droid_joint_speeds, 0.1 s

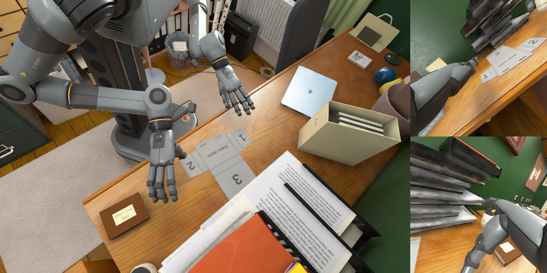R joints -46 30 -19 135 -56 -79 120, 319 -396 796, 47 -32 -82, 11 -90 42, 96, tips 17 -35 108, 32 128 108, 6 129 110, -20 129 106. L joints 2 37 -66 122 -21 -45 48, 377 -38 719, 24 -19 -95, -74 59 -31, 26, tips 58 -103 74, 33 -138 103, 6 -153 101, -22 -144 97. Torso joints 569. Base. Camera 400 -560 1378, -8 47 -88, 94 32 8

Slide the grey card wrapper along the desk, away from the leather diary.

[-0.03, 0.01, 0.01, 0.02, -0.01, 0.01, 0.02, 0.00, 0.000, 0.000, 0.000, 0.000, 0.000, 0.000, 0.000, 0.000, 0.000, 0.000, 0.000, 0.000, -0.01, 0.00, 0.00, 0.01, -0.02, 0.00, 0.00, 0.72, 0.000, 0.000, 0.000, 0.000, 0.000, 0.000, 0.000, 0.000, 0.000, 0.000, 0.000, 0.000, 0.000, 0.034, -0.001, -0.59]
